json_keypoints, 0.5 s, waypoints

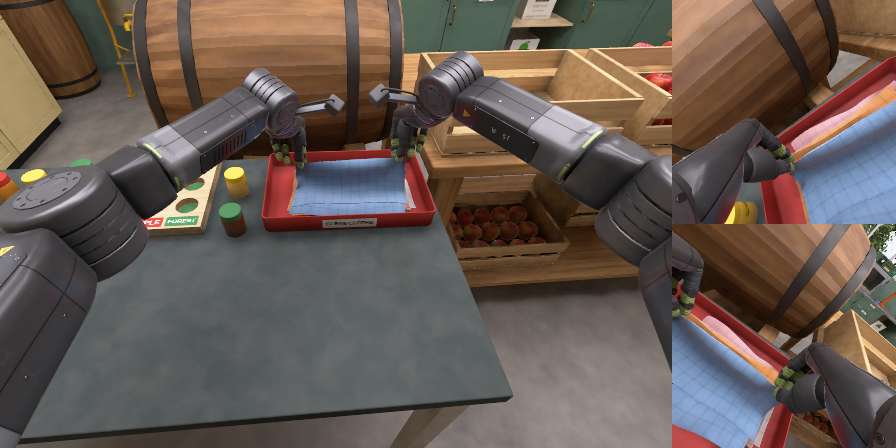R 697 -170 100, -1 5 -100, 100 6 0, 0, tips 15 39 124, 21 53 126, 4 52 125, -13 47 122, -28 49 109. L 719 41 74, 0 -6 -100, -100 3 -1, 0, tips 15 -40 126, 22 -52 126, 8 -50 127, -13 -47 121, -28 -49 109. Base. Head -3 42. Camera 120 -5 512, 68 -4 -73, -5 -100 0
{"right": {"points": [698.1, -175.8, 219.6, 687.3, -170.1, 99.8, 707.3, -169.0, 99.7], "thumb": [15.1, 38.7, 124.3], "index": [20.9, 53.4, 125.6], "middle": [3.9, 51.5, 125.3], "ring": [-12.5, 47.3, 121.5], "little": [-27.5, 49.4, 109.5]}, "left": {"points": [718.3, 49.0, 194.2, 708.7, 41.5, 74.4, 728.7, 40.9, 74.5], "thumb": [15.2, -40.5, 126.0], "index": [21.7, -52.4, 126.3], "middle": [8.1, -50.0, 127.0], "ring": [-12.7, -47.1, 121.4], "little": [-27.9, -48.8, 108.8]}, "base": [0.0, 0.0, 0.000], "head": [-0.052, 0.734]}

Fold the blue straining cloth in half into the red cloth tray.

{"right": {"points": [682.4, -174.2, 233.3, 671.5, -168.4, 113.5, 691.5, -167.3, 113.4], "thumb": [15.1, 40.4, 123.8], "index": [20.8, 52.3, 125.3], "middle": [3.6, 51.9, 124.8], "ring": [-12.5, 48.1, 121.5], "little": [-27.4, 49.3, 109.5]}, "left": {"points": [695.4, 52.0, 219.8, 685.5, 44.6, 100.0, 705.5, 43.9, 100.1], "thumb": [19.3, -79.8, 107.3], "index": [19.0, -29.5, 115.6], "middle": [5.4, -38.2, 120.7], "ring": [-12.7, -47.3, 121.1], "little": [-27.8, -48.8, 108.8]}, "base": [0.0, -0.1, 0.000]}
